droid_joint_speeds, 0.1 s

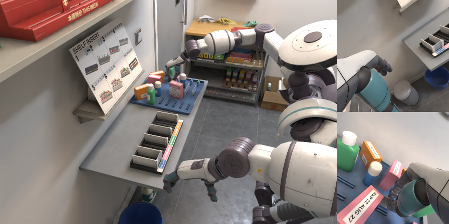R joints 132 67 -109 98 70 -50 41, 809 -429 98, 0 1 -100, 100 -1 0, 0, tips 21 49 153, 30 66 155, 5 68 154. L joints 78 129 -45 135 102 -43 20, 439 505 262, 0 0 -100, -100 0 0, 119, tips 22 14 152, 30 -130 154, 6 -130 154. Torso joints 391. Base. Camera 342 1014 972, 26 -75 -61, -95 -33 0

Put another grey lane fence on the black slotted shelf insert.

[0.26, 0.00, 0.11, -0.02, 0.25, -0.30, -0.18, 1.00, 0.000, 0.000, 0.000, 0.000, 0.000, 0.000, 0.000, 0.000, 0.000, 0.01, 0.00, 0.03, 0.00, 0.02, -0.02, 0.00, 0.00, 0.000, 0.000, 0.000, 0.000, 0.000, 0.000, 0.000, 0.000, 0.000, -0.009, 0.000, 0.000, 0.00]
